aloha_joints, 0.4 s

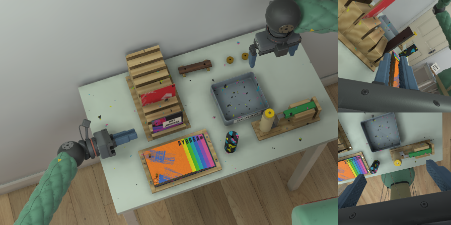R joints 101 40 -78 117 -74 103 -101, 634 -92 361, 0 0 -100, 0 -100 0, 110. L joints 78 76 -106 105 3 57 -80, 646 347 79, 6 -100 -6, -77 -8 63, 16. Torso joints 614. Base. Camera -30 371 1708, 40 -9 -91, -30 -95 -4
[1.362, 1.329, -1.847, 1.840, 0.047, 0.990, -1.395, 0.15, 1.762, 0.702, -1.364, 2.036, -1.293, 1.794, -1.761, 1.00, 0.614, 0.000, 0.000, 0.000]

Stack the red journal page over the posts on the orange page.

[1.323, 1.269, -1.778, 1.767, 0.060, 1.015, -1.675, 0.15, 1.759, 0.703, -1.365, 2.038, -1.295, 1.792, -1.761, 1.00, 0.616, 0.000, 0.000, -0.001]
